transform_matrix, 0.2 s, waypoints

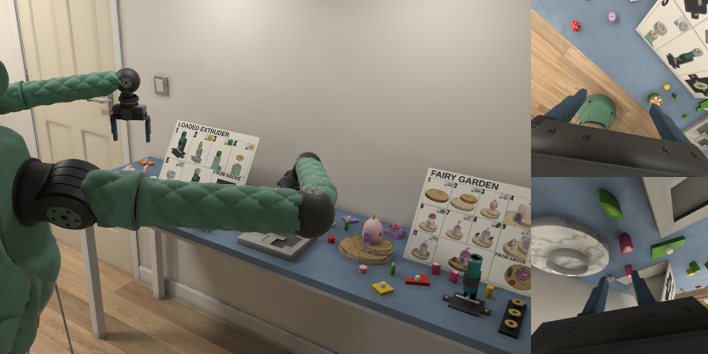R 734 -709 82, 49 38 -78, -63 78 -1, 40. L 763 -147 272, 0 0 -100, 0 -100 0, 110. Base. Camera -906 -749 795, 93 6 -36, 8 -100 2
right matrix: -0.604 -0.626 0.492 0.734 -0.497 0.779 0.382 -0.709 -0.623 -0.014 -0.782 0.082; gripper: 0.040
left matrix: 1.000 0.000 -0.001 0.763 0.000 -1.000 0.003 -0.147 -0.001 -0.003 -1.000 0.272; gripper: 0.110
base: 0.000 0.000 0.000

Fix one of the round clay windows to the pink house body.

right matrix: -0.508 -0.747 0.429 0.782 -0.567 0.665 0.485 -0.681 -0.648 0.003 -0.762 0.081
